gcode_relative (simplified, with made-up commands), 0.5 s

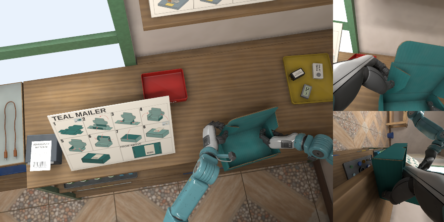R 608 -88 827, 71 15 -69, -15 99 7, 3, tips 16 39 123, 23 57 124, 4 58 123. L 613 105 946, 26 -71 -66, -94 -34 0, 4, tips 15 -40 122, 21 -57 124, 4 -60 124. Base. Camera 322 362 2196, 30 -4 -95, -16 -99 0

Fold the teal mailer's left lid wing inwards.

T1 G91 G1 X0.0 Y0.0 Z0.0 A0.0 B0.0 C0.0 S0.0
T1 M100 (index) 0.2 -2.2 -1.9
T2 G91 G1 X-16.4 Y36.2 Z0.8 A7.9 B2.6 C0.8 S17.1
T2 M100 (thumb) 0.0 13.0 0.5
T2 M100 (index) -0.8 -11.5 0.6
T2 M100 (middle) 0.0 -8.5 0.1
